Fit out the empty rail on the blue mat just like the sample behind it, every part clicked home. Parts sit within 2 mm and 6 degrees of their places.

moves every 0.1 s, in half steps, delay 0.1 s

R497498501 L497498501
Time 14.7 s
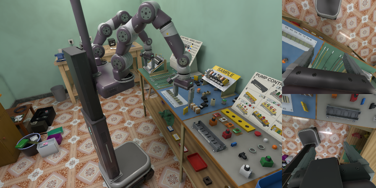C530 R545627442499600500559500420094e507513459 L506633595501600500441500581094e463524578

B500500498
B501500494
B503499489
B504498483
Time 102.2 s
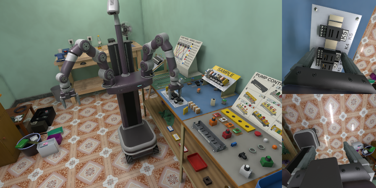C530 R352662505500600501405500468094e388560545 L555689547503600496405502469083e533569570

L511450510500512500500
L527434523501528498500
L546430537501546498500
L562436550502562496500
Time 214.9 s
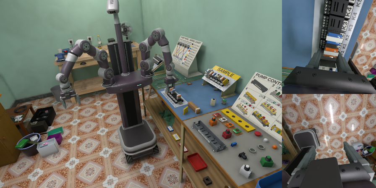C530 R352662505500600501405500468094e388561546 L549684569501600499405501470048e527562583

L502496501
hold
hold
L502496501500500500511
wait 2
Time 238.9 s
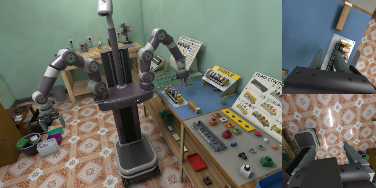C530 R347662442500600501405500470094e384561482 L576665545514596475413500451040e526556545

L567514523473472482500
L565516522476470481500
L565516522477470479500
L563516521480470478500
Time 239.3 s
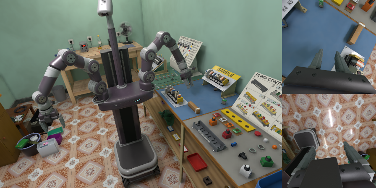C530 R347662442500600501405500470094e384561482 L590669550533586462425499434040e533563553

L562518523481470476500
L558518523482470477500
L558518523485470477500
Re500502500 L556518522485472477500e523540521
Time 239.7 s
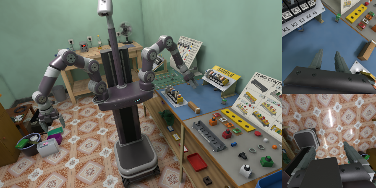C530 R347662442500600501405500470094e384561482 L604672555554574459441499420040e538572559

L552518520487472477500
L550518521489472478500
L549518523490472477500
L546518524491472478500
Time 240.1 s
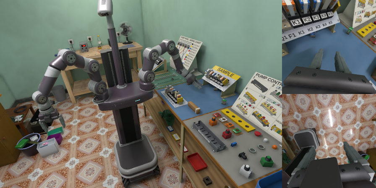C530 R347662442500600501405500470094e384562482 L617677561575558467460499408040e544584563

L543520522493474478500
L541520521493474478500
L537520519495476479500
L529518517496478482500
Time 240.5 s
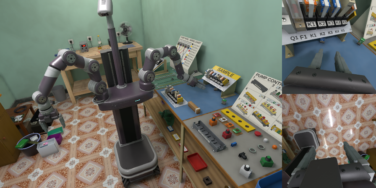C530 R347662442500600501405500470094e384562482 L625680566586545477475499403040e547592564

Re500502500 L522516514498482486500e506542492
L516510508499488488500e503530490
Re499498497 L508506502499492493500e497522492
L504502500e497512494
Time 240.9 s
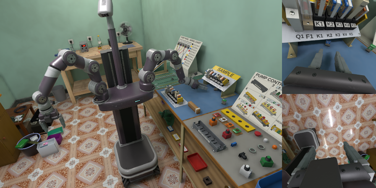C530 R347662442500600501405500470094e384562482 L630683569592536486486499401040e549600563

L503502499e497506496
Le498504499
Re499496497
L498498499
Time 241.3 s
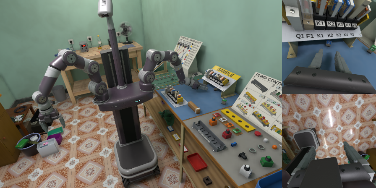C530 R347662442500600501405500470094e384562482 L630683569593535487487499401040e549602562

hold
hold
hold
Re500500500 L517504498e499514493
